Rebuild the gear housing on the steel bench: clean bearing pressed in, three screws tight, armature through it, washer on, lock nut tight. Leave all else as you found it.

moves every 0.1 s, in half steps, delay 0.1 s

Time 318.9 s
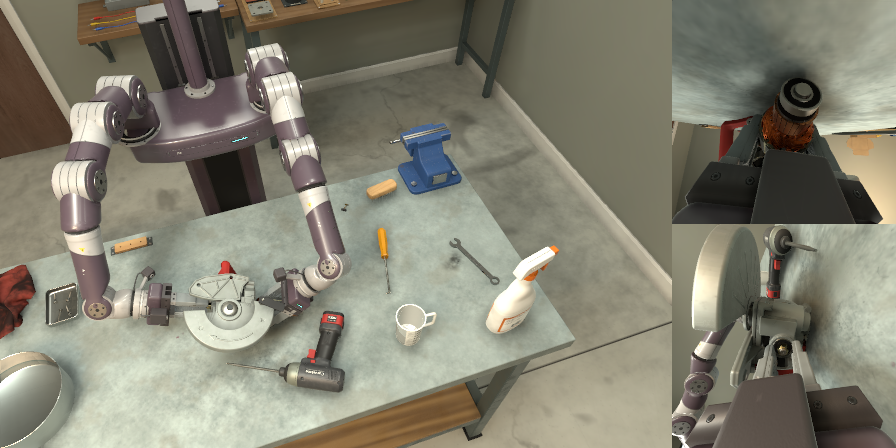C552 R411758397594532511473590465024e356684433 L444771400423562484512490401062e469703468

R501498504405468487500
R502498502405468487500
R500498502406468489500
R500498502406470489500
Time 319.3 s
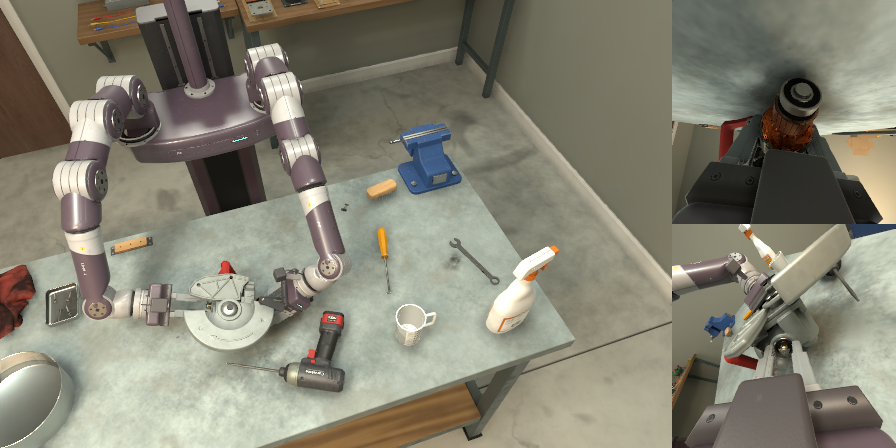C552 R411758397594532511499536407024e356684433 L444771400423562484512490401062e469703468

R502498502406470489500
R502498502406468489500
R502498502406468489500
R502498502407468487500
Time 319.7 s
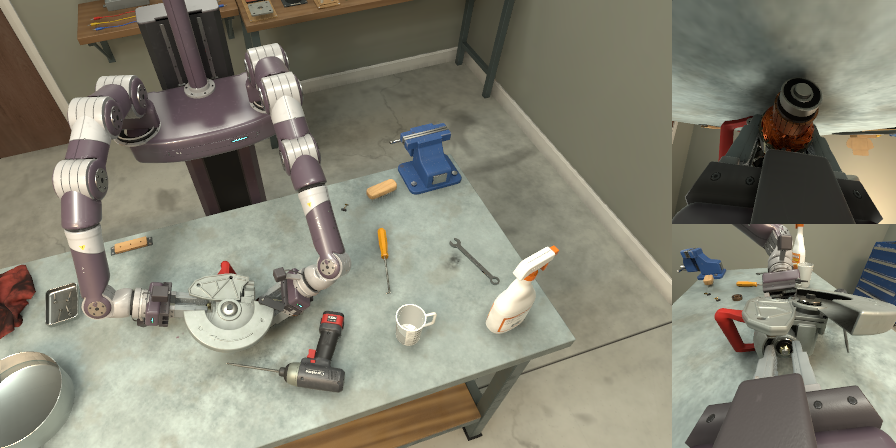C552 R411758397594533511522466408024e356685434 L444771400423562484513490401062e469703468

R500498502407468487500
R500498502404468489500
R500498502406468489500
R502498502407468487500
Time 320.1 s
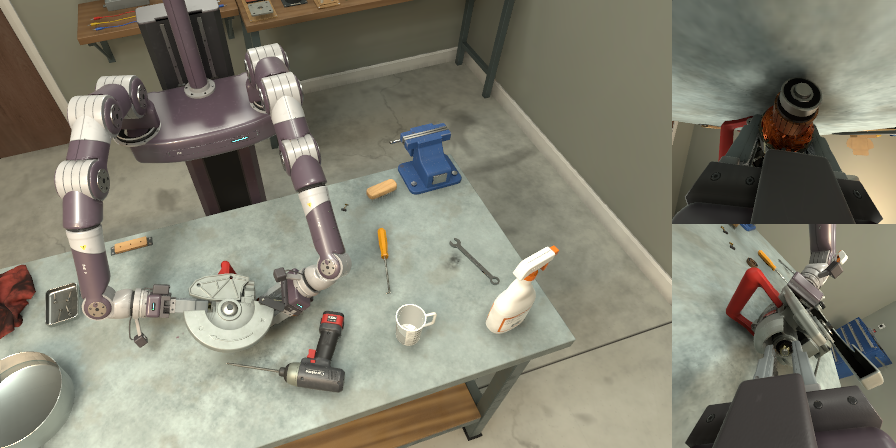C552 R411758397594533511534419452024e356685435 L444771400423562484513490401062e469703468

R501498504407468487500
R501498504413472488495
R504498503445482492500
R506500503
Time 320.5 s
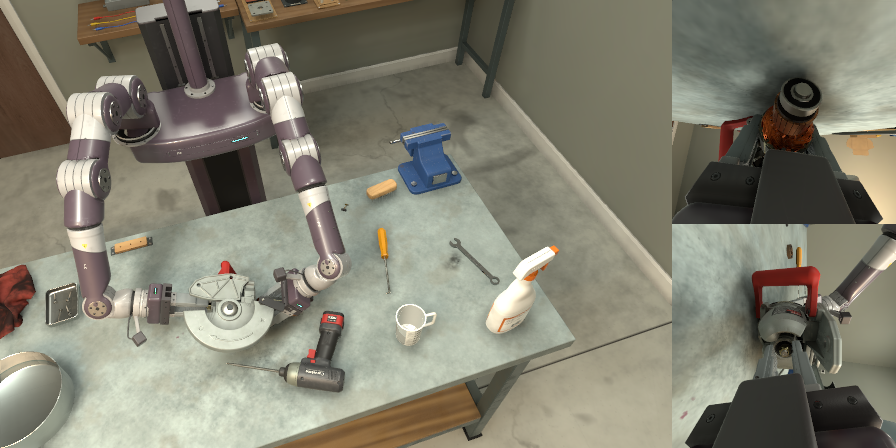C552 R411758397594532511529407523024e356686436 L444771400423562484513490401062e469703468

hold
hold
R500498502500500500481
hold
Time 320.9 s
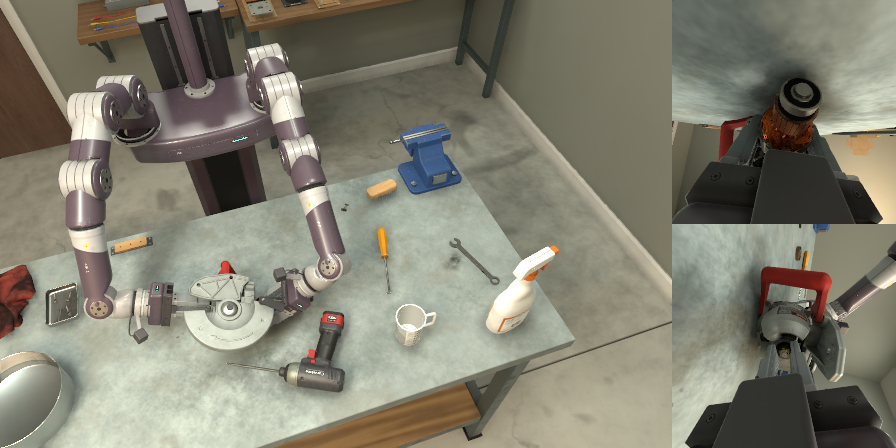C552 R411758397594532511527409532019e356687437 L444771400423562484513490401062e469703468

hold
hold
R500498502506502501500
R500498502540514505500
R500498502577526512500
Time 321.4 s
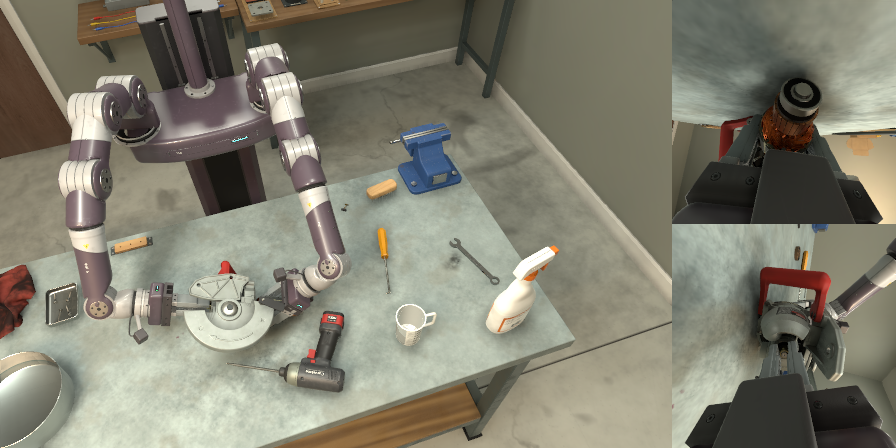C552 R411758398594532511528408526013e356687436 L444771400423562484512490401062e469703468

R500498502593532513500
R500498502597534513500
R500500502599534514500
R500500502597534513500
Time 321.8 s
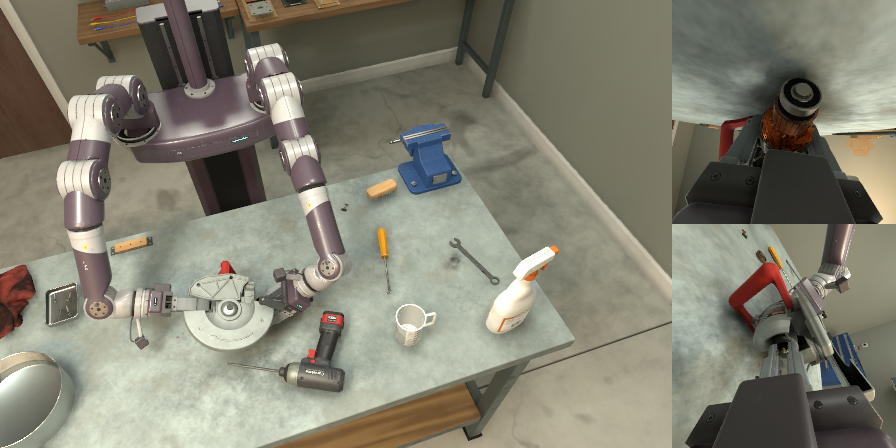C552 R411758397594532512534417455013e356686435 L444771400423562484512490401062e469703468

R500500502597534513500
R500500502597534513500
R500500502599534514500
R499500504599534514500
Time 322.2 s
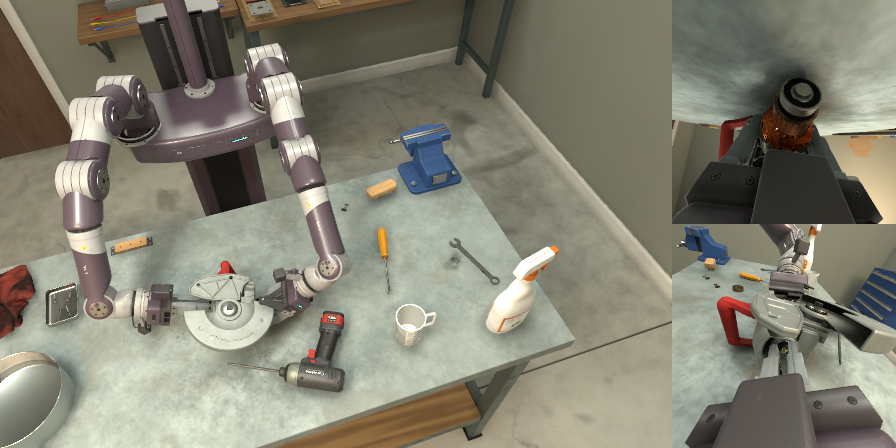C552 R411758397594532511520473406013e356685434 L443771400423562485512491401062e469703467

R499500504597534513500
R499500504597532513500 L502498502
R499500504598530511500
R499500504597532513500
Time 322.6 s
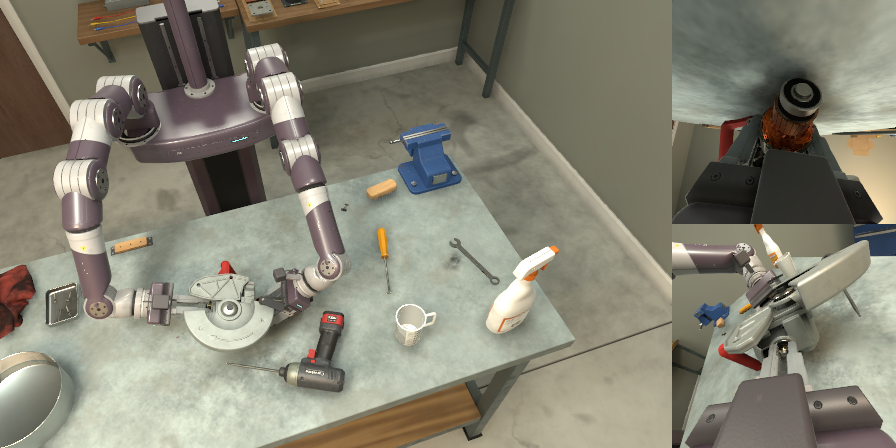C552 R411758397594532511492554416013e356684433 L443771400423562484512490401062e469703468

R499500504597532513500
R499500504597532513500
R499500504595532513500
R499500504589530512500
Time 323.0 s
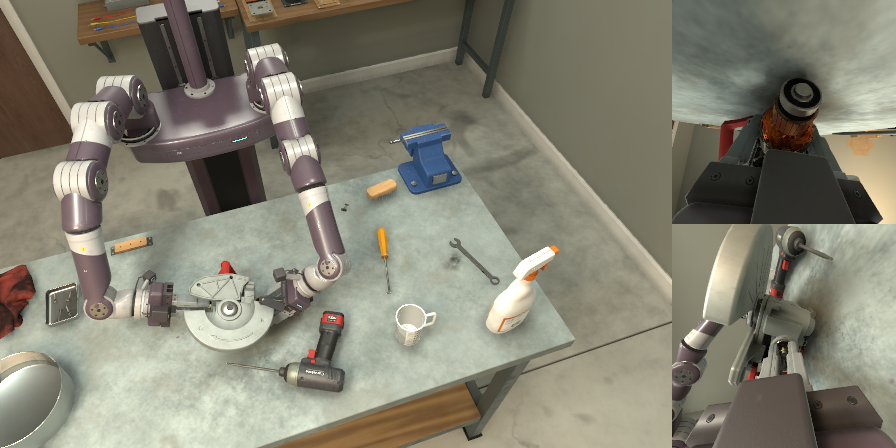C552 R411758397594532511473591468013e356684432 L443771400423562484512490401062e469703468

R499498504557520508500
hold
hold
hold
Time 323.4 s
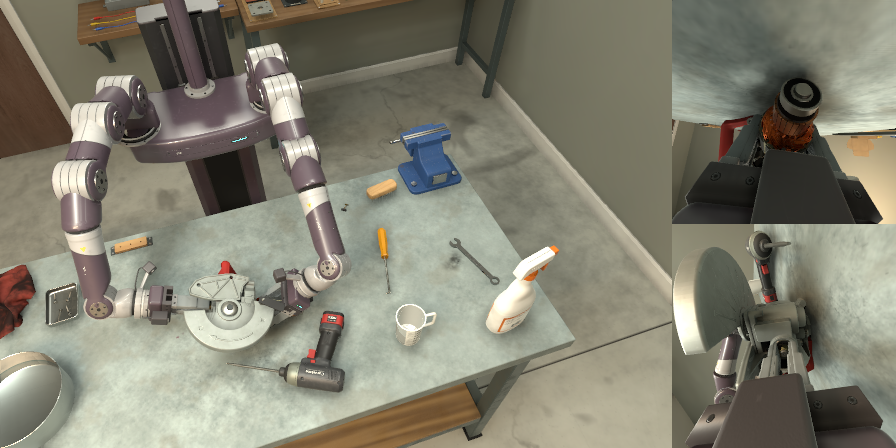C552 R411758397594532511467594503014e356683432 L443771400423562485512491401062e469703467

hold
R500498502502500500512
hold
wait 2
R500498502
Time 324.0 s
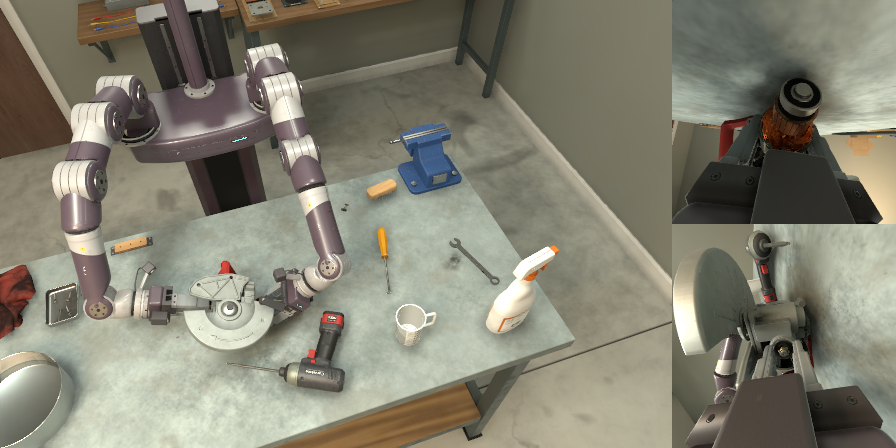C552 R411758397594532511467594503026e356683432 L443771400423562484513490401062e469703468

R496496501
R486492501 L502500502
R474486499 L502502502
R462478497 L502504502500500498518
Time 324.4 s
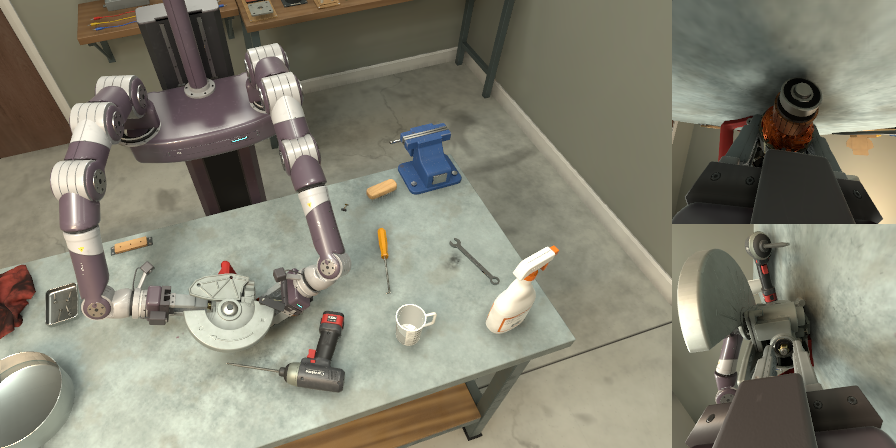C552 R410757397594532511467594504026e355683432 L443771400423562484513490401062e469703468

R452468495
R450450495 L504498503
R454432498 L507490505
R462416499 L519480509
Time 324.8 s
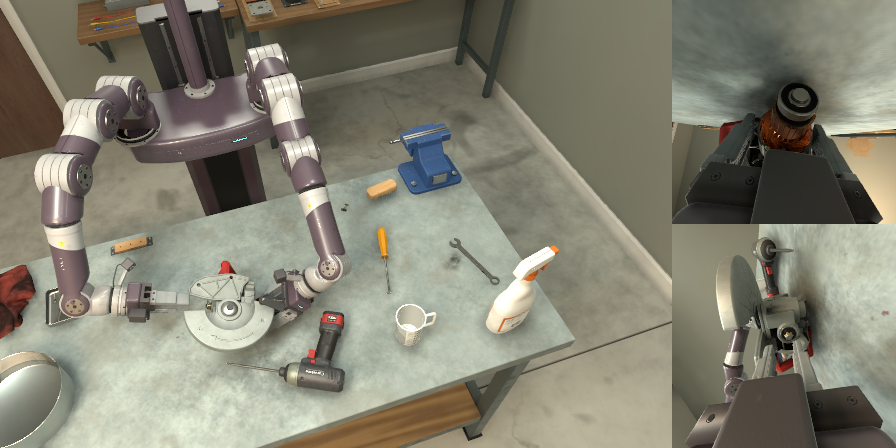C552 R400750396594532511467594504026e349677433 L444772400424563484513490401080e469703468

R476400500 L532470512
R487400502 L544456514
R493410503 L552438515
R496428501 L550418515
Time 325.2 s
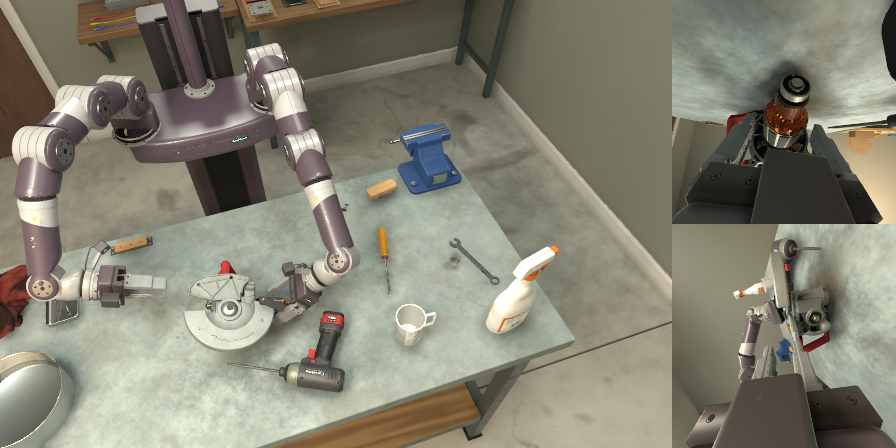C552 R393730395594533511467594504026e345662437 L450766402424563484513490401080e473698469

R498450502 L542402514
R498470502 L532392512
L526380511
L519386509
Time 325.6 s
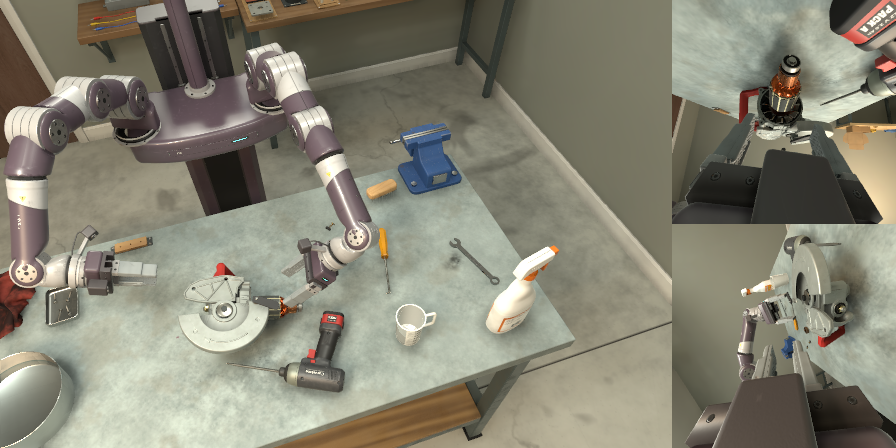C552 R393719395594533511467594504026e345654440 L461743404424563483513490401080e478678472

L515400509
L511424506
L507448505
L503468505
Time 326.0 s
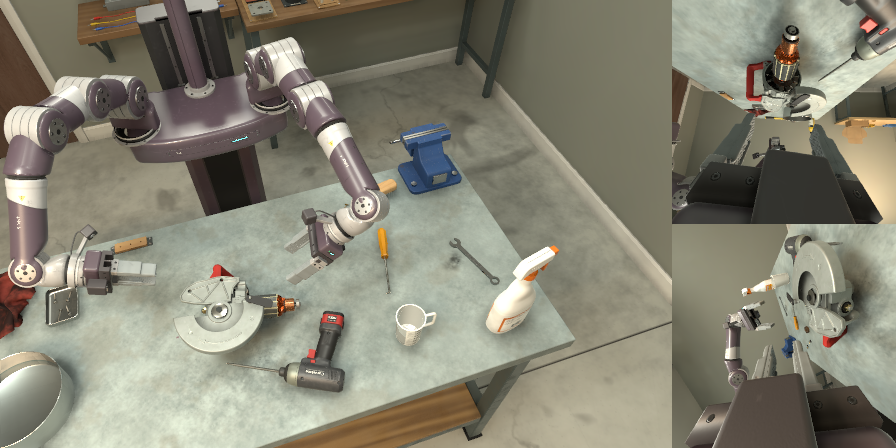C552 R393719395594532511467594504026e345654440 L464723405424563483513490401080e478668474

hold
hold
hold
hold
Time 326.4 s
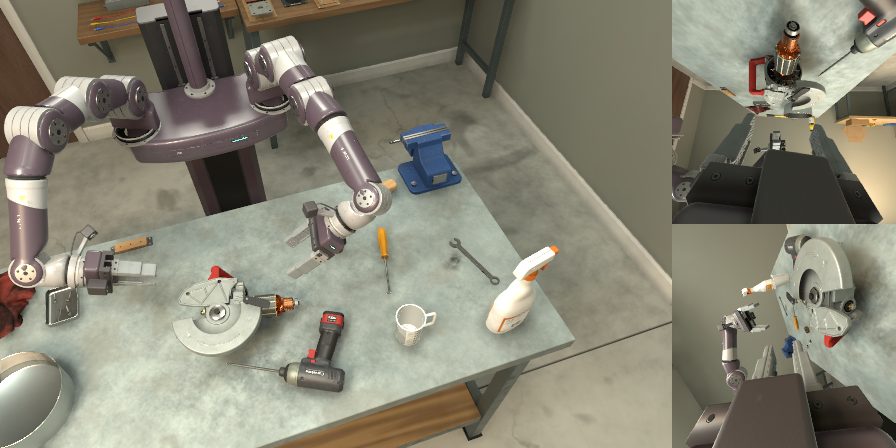C552 R393719395594532511467594504026e345654440 L465721405424563484513490401080e478668474

hold
hold
hold
B500501500
B500505500
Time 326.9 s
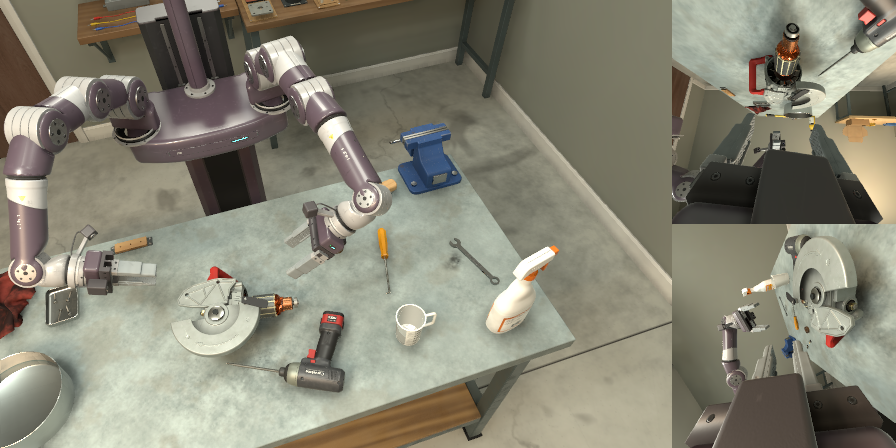C552 R393719395594532511467594504026e345654440 L465721405424563484513490401080e478668474

B500512500
B500518500
B500523500
L505498505 B500529501
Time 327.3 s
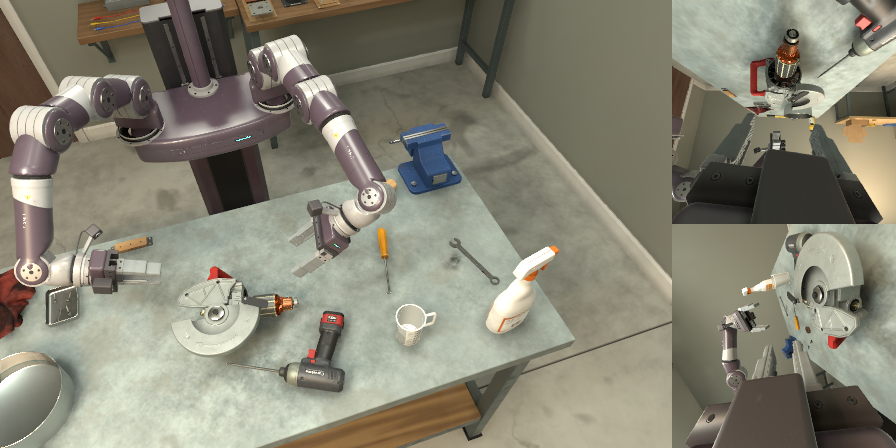C552 R396719396594532511467594504026e350654442 L468721406424563484512490401080e483668476

B500535501
B500540500
B500545500
B500549501
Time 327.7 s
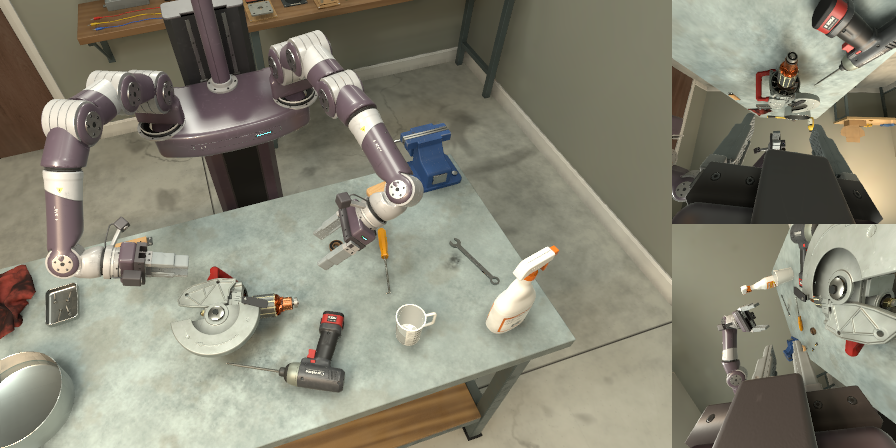C552 R411719401594532511467594504026e364654446 L483721411424563484513490401080e497668480

B499554501
B499558500
B500561500
B500564501
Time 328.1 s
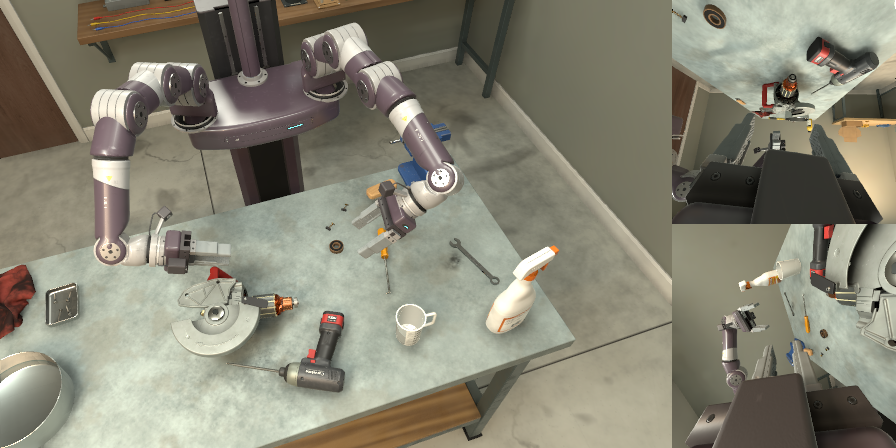C552 R437719409594532511467594504026e393654455 L509721419424563484513490401080e526668490

R504498503 B500566501
B500569501
B500570501
B499571501
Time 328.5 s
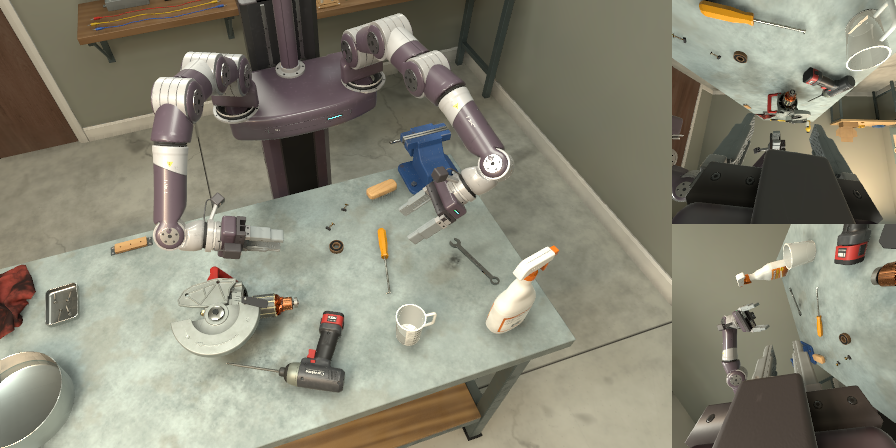C552 R466719418594532512467594504026e422654464 L538721428424563483513490401080e555668499

B499572500
B500572500
B500572501
B500571501
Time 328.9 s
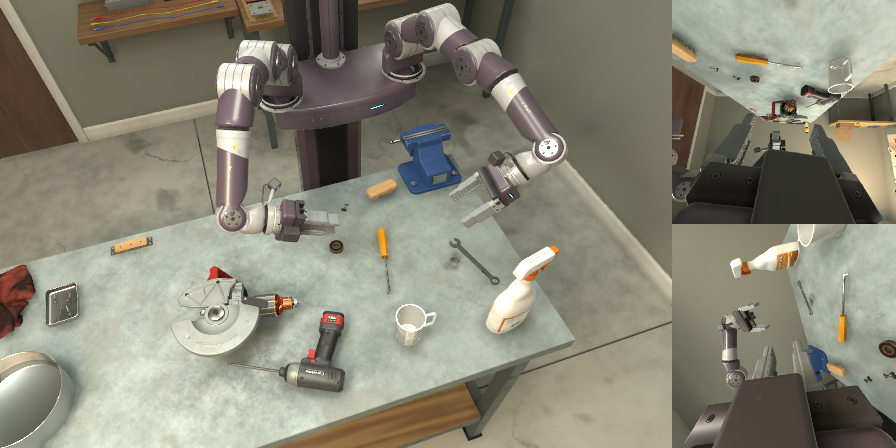C552 R493719427594532512467594503026e445654472 L565721438424563483513490401080e578668507

B500569501
B500569501
B500566500
B500563500
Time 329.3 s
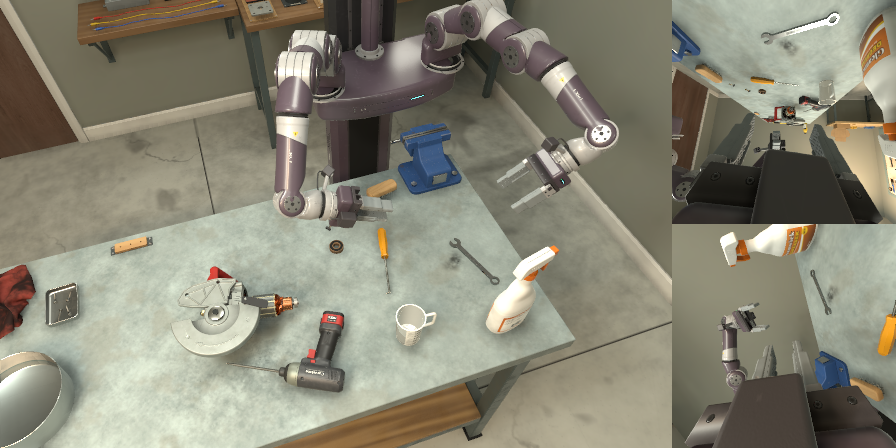C552 R526719438594532512467594503026e482654483 L598721448424563483514490401080e615668519

B499559501
B499555501
B500552500
B500547500
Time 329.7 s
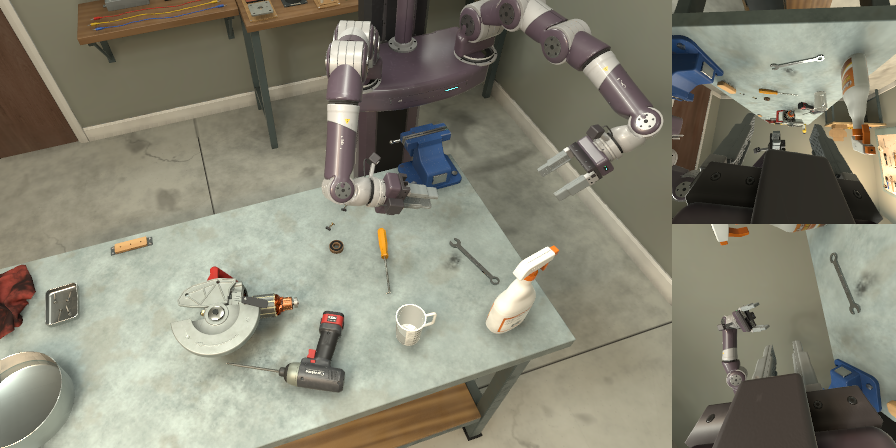C552 R549719445594532512467594503026e501654490 L620721456424563483514490401080e633668525

B500542501
B500538501
B500532500
B500527500
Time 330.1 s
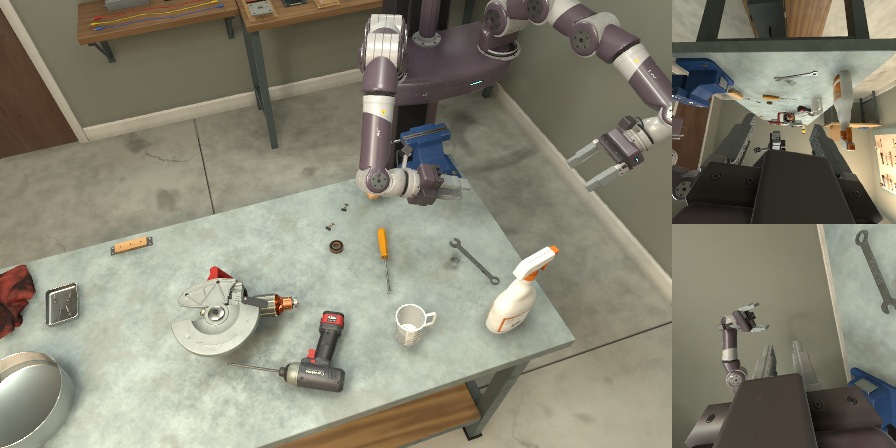C552 R567719451594533512467594503026e519654495 L639721462424562483514490401080e651668531

B500521500
B500515500
B500508500
hold
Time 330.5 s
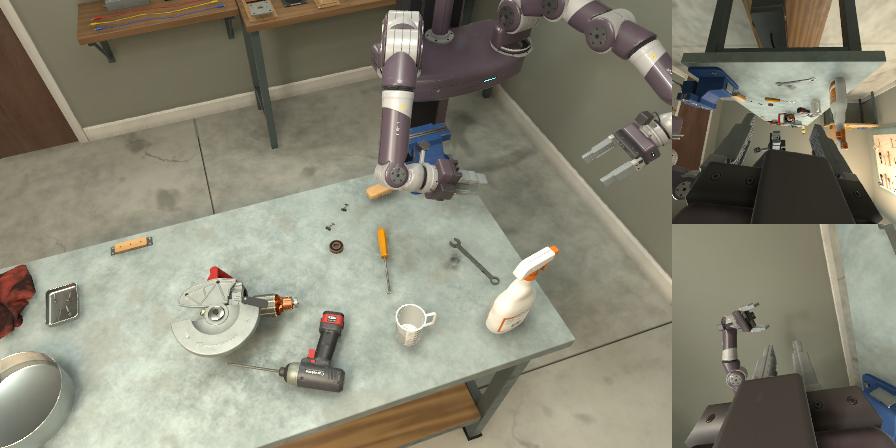C552 R577719454594533512467594503026e528654498 L648721465424562483514490401080e661668534

hold
hold
hold
hold
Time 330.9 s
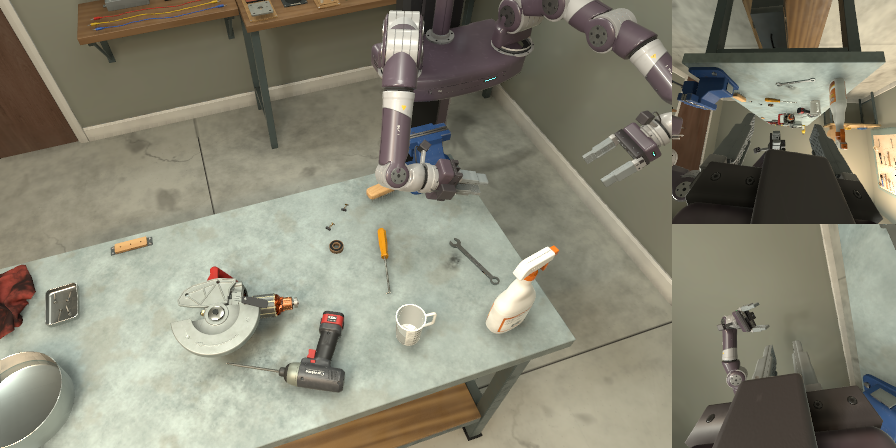C552 R576719454594532512467594503026e529654499 L648721465424563483514490401080e661668534

R504498501
R506498487498508502500
R510496469498518502500
R517496440497530504500
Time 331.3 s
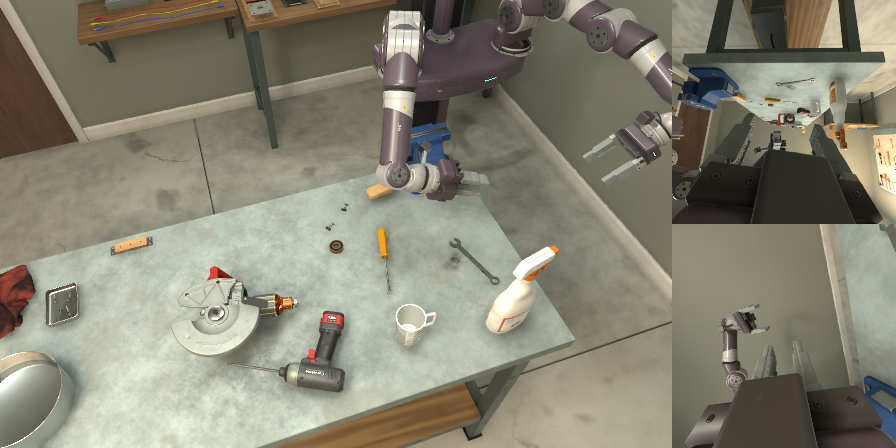C552 R577719453594533510467594503026e529654499 L648721465424563483514490401080e661668534

R522494412495544505500
R519490392495558505500
R514490379499566504500
R502490376504572503500
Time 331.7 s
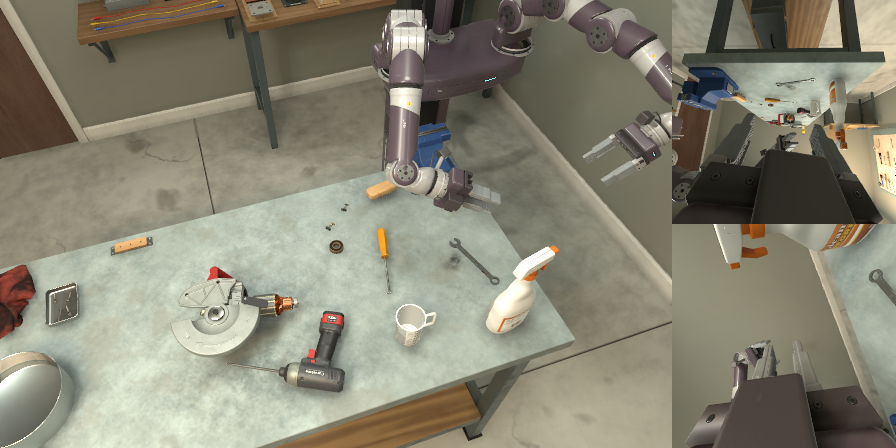C552 R581718434591536480466593511026e532653499 L648721465424563483514490401080e661668534

R490492384508574501500
R477496400512574500500
R468502417517574497500
R461510434521574494500
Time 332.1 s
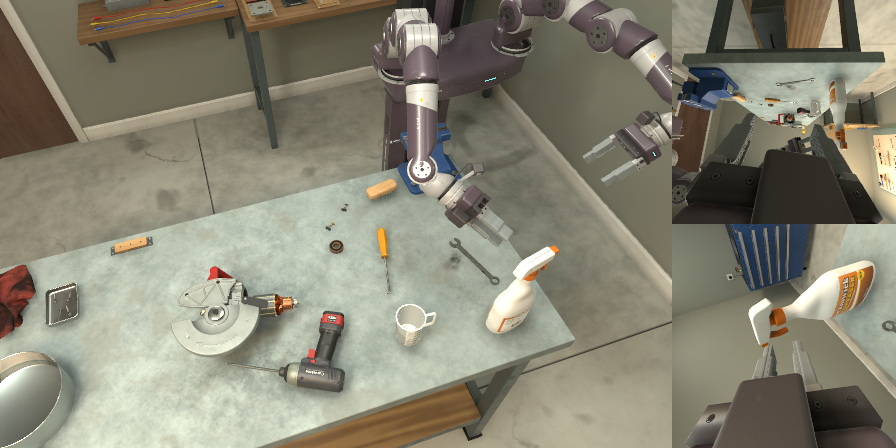C552 R580717409569539440477592533026e539652499 L648721465424563483514490401080e661668534

R460520452526570490500
R463530471530568489500
R466540488535564488500
R472550507539562485500
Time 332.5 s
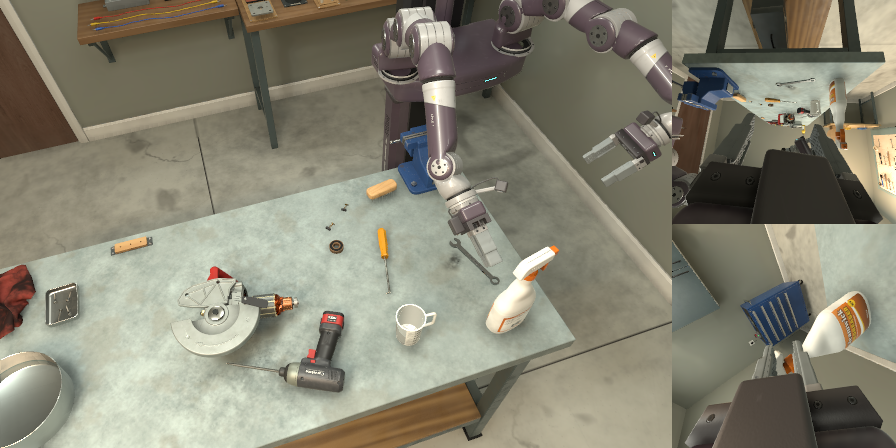C552 R570723397531552420510581557026e547652500 L648721465424563483514490401080e661668534

R482556523542560483500
R496562542546556484500
R508566556548552482500
R522566569550548481500
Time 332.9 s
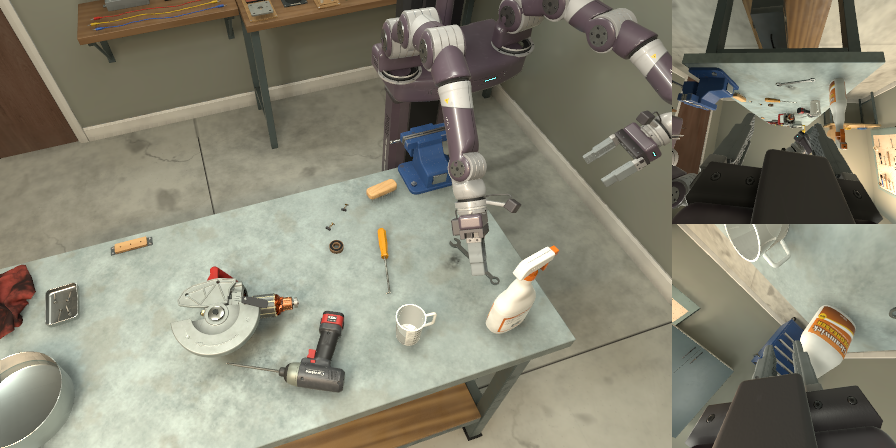C552 R568736403506574433547557567026e553655499 L648721465424563483514490401080e661668534

R536562582553544479500
R547558590555540477500
R553554589553534479500
R551552576544524483500
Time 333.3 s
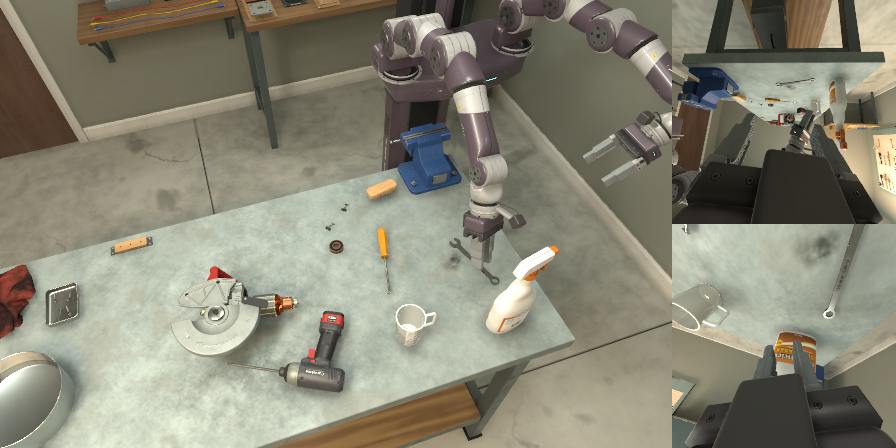C552 R577750420503594465576520562026e559660498 L648721465424563483514490401080e661668534

R540552558533516486500
R524550537520510491500
R509546518509506496500
R503534509
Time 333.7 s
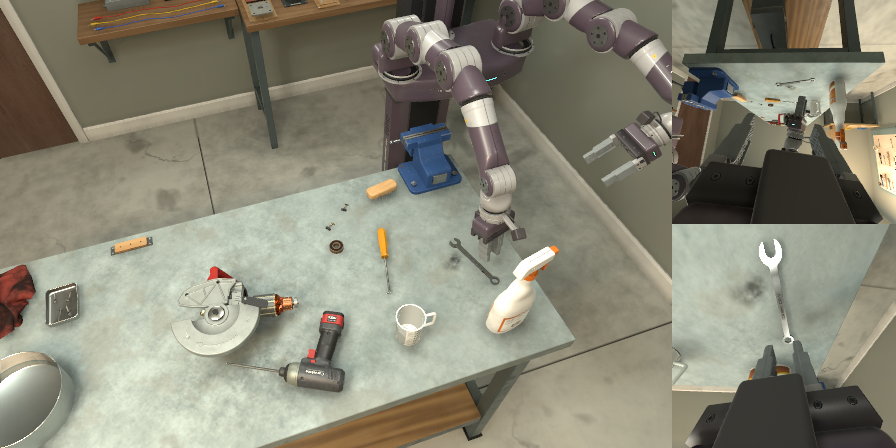C552 R584761431508598485583501555026e562668496 L648721465424563483514490401080e661668534

R499520504
R498508502
R498500502
hold
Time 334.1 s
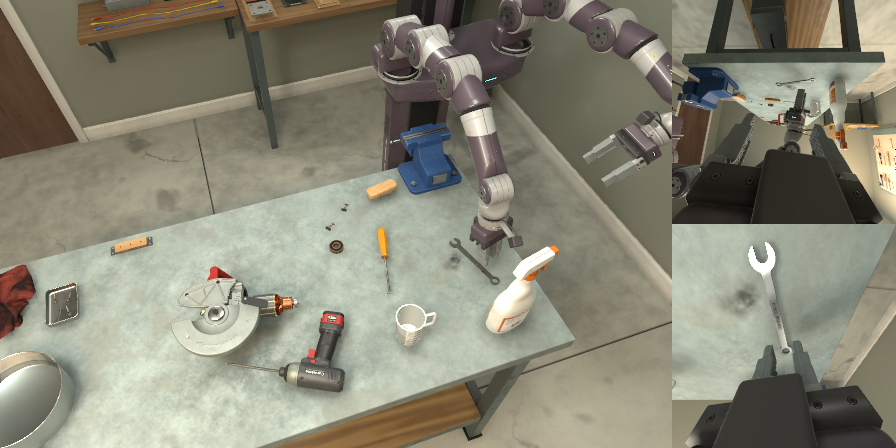C552 R585765431509599485584500554026e562671496 L648721465424563483514490401080e661668534

hold
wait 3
R498502502502500500500
R498508502
R498516502500498500500
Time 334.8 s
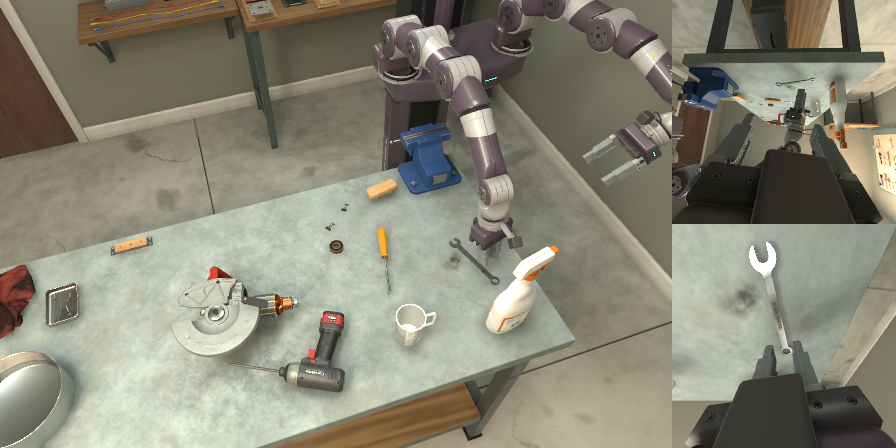C552 R585766431509599486584500555026e562672495 L648721465424563483514490401080e661668534

R498522502
R498526502
R498528502
R498524502500498500500
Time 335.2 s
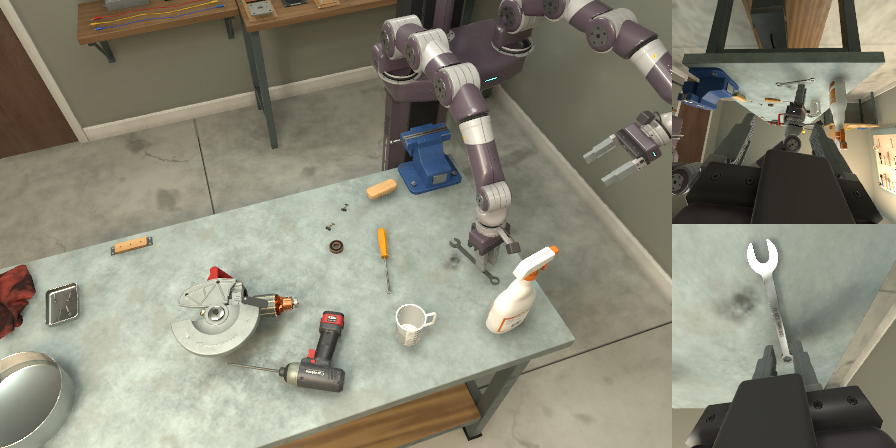C552 R584771431509599486583500555026e562675495 L648721465424563483514490401080e661668534

R497518504
R497510504
R497506504
hold
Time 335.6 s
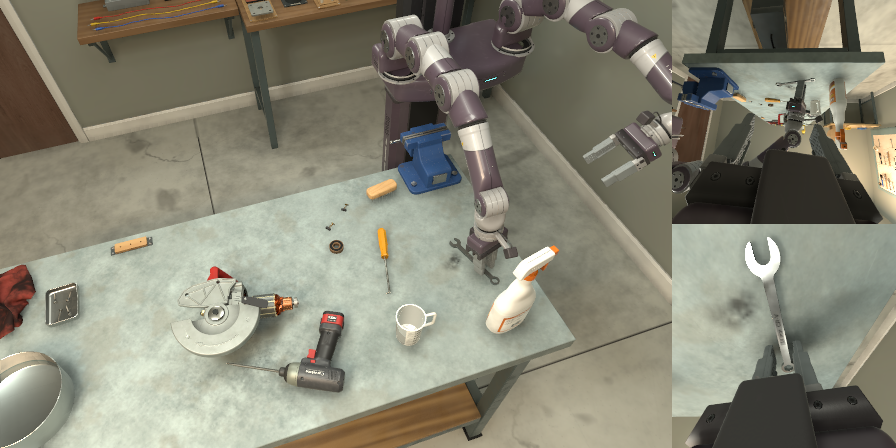C552 R584775431509599487583500556026e562679494 L648721465424563483514490401080e661668534

R500498502
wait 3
R500500502
R500502502
R498504502
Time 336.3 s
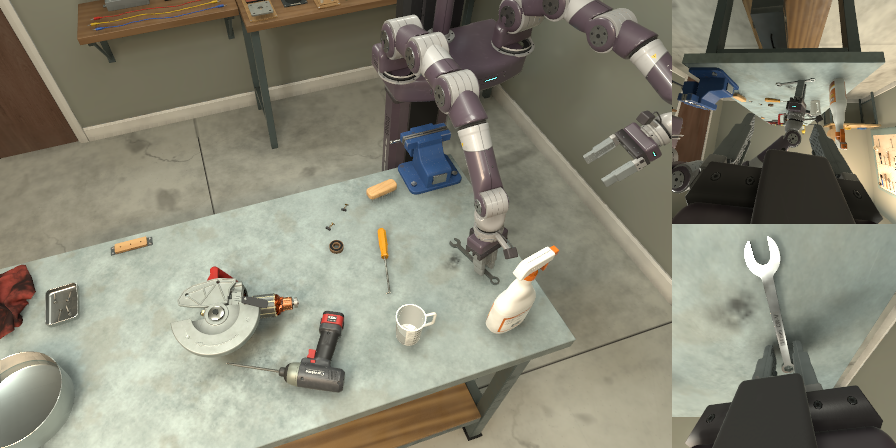C552 R584776431509599486583500556026e562680494 L648721465424563483514490401080e661668534

R498504502
R499504504
R499502504
R499504504
